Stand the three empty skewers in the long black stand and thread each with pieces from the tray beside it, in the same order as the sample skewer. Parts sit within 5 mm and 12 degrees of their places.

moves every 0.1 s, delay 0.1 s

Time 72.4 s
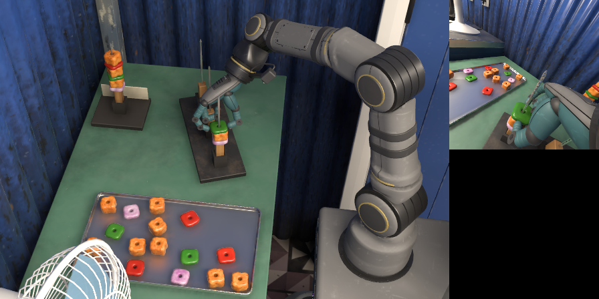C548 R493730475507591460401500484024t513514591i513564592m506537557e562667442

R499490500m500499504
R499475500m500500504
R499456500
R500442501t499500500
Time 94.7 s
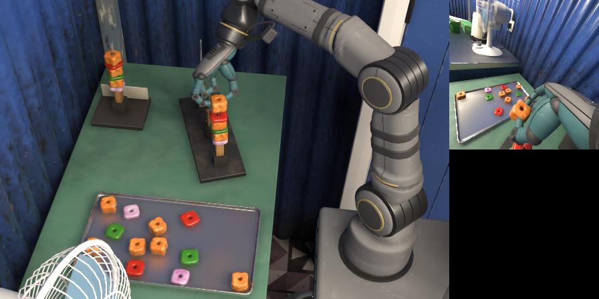C548 R493703468516591463408500460014t514520591i514557592m506538553e563666441

R500500522
hold
hold
hold
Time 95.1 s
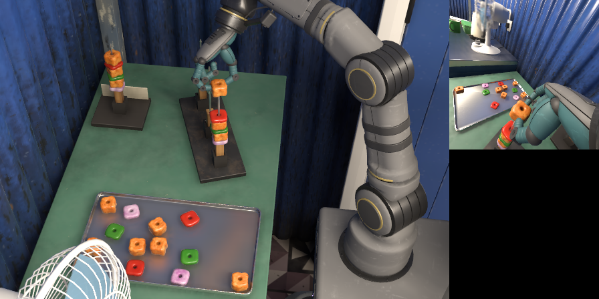C548 R493703475516591463409500459014t514520591i514557592m506538553e559669448

hold
R499502500
R499506500e503500503
R499510500
R500514500
R500520500
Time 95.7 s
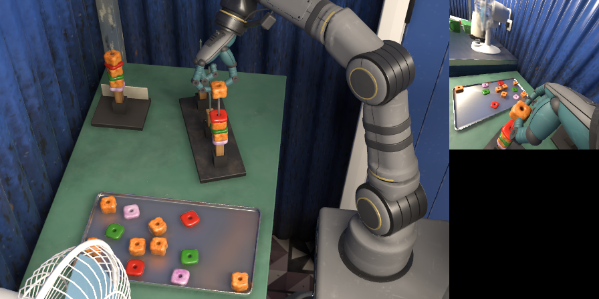C548 R493705476516591463409500460014t514520591i514557592m506538553e560669448

R500525500
R499528501
R499527500t501502499i501496499
R499520500t500501500i500499500
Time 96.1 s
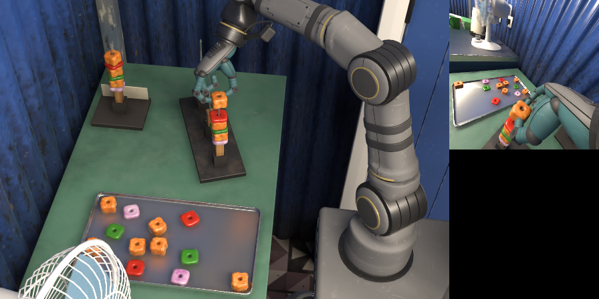C548 R493712476516591463409500459014t514520591i514557592m506538553e560669448

R500512500t500499500i500501500
R500505500
Rt500498500i500501500
Rt499497500i499502500
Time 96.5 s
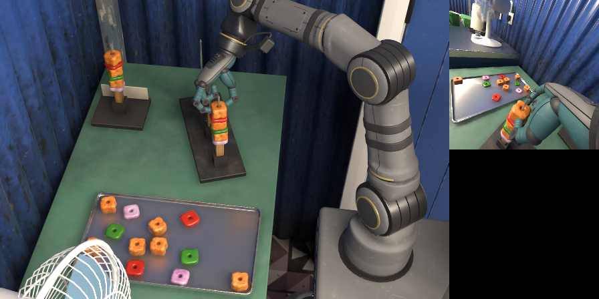C548 R493717475516591463409500459016t514519591i514559592m506538553e560669448

Rt499495500i499504499
Ri499504499
Rt500499500m500499504
R500491501t500498500i500504500m500500505
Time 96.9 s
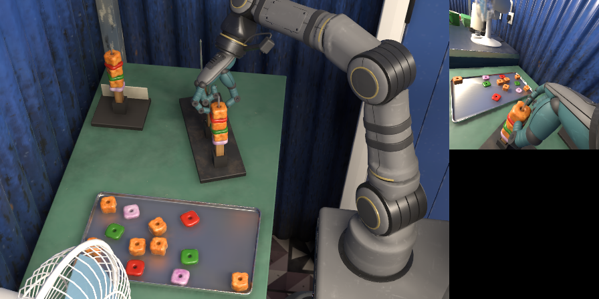C548 R493717475516591463409500459022t513515591i514562591m506538553e560669448

R500475500m500500505
R498463493500501500500i500502500m500500505
R494461478500502500500m499499504
R489475462500504500500
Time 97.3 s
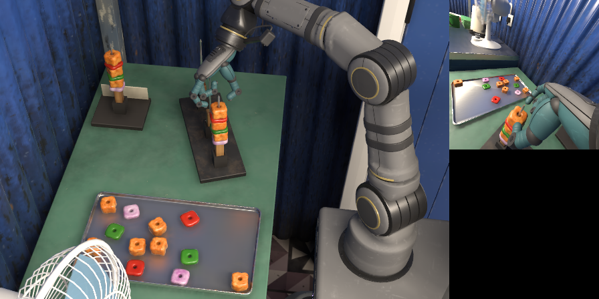C548 R493709475516592463408500460026t513513591i514566591m506537560e561668446

R486497449499505500500m500500502
R484518443499506500500
R484532441499506500500
R485539442500507500500
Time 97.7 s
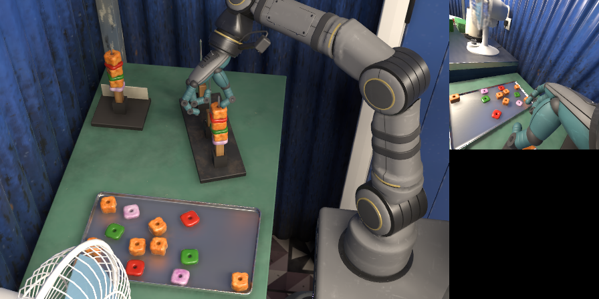C548 R489707461514591462407500464026t513513591i513566591m505537562e564666439

R485541443500507500500
R485542444500507500500
R485543445500507500500
R485543445500507500500
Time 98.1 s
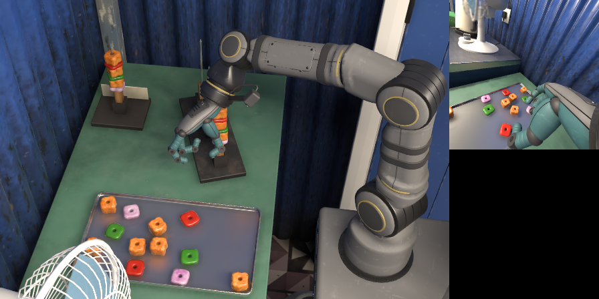C548 R484720441512591461404500472026t513513591i513566591m505537562e569665430

R485543444500507500500
R486543445500507500500
R486545446500507500500
R488545454500506501500
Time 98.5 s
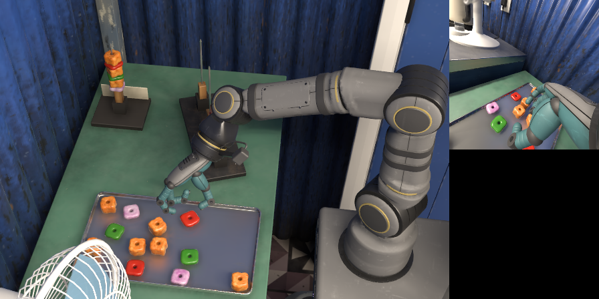C548 R479735423509591460402500479026t513513591i513566591m505537562e569665428

R490543464500505501500
R494534478500504500500
R497520489
hold
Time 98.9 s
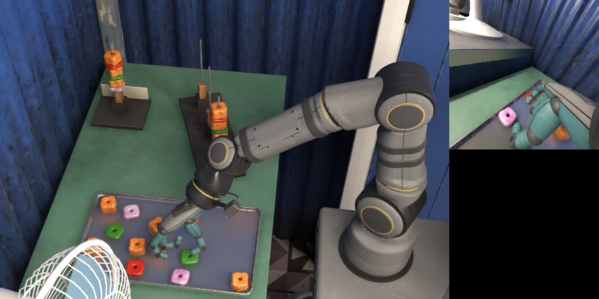C548 R476749409506591459401500485026t513513591i513566591m505537562e564665430

R499502499
hold
hold
R500506495
